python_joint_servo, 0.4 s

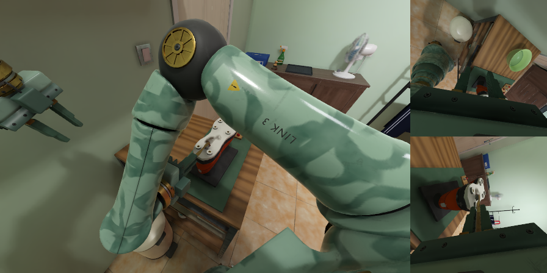R joints 125 -20 -132 113 152 -146 -36, 397 -114 222, 55 -80 -22, 13 -18 98, 10. L joints 98 34 -61 94 137 -130 -23, 526 150 340, 16 -21 -96, 75 -62 26, 36. Torso joints 311. Base. Head -26 43. Camera 149 -34 553, 66 -33 -68, -44 -90 0
right.servo_j([2.178, -0.357, -2.303, 1.966, 2.653, -2.547, -0.632])
right.gripper.move(0.010)
left.servo_j([1.706, 0.597, -1.069, 1.643, 2.386, -2.271, -0.407])
left.gripper.move(0.036)
torso.move(0.311)
base.move(0.000, 0.000, 0.000)
head.move(-0.458, 0.744)

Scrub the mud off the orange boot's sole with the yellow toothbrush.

right.servo_j([2.163, -0.139, -2.373, 2.038, 2.414, -2.495, -0.751])
right.gripper.move(0.000)
left.servo_j([1.714, 0.591, -1.072, 1.636, 2.391, -2.274, -0.406])
torso.move(0.309)
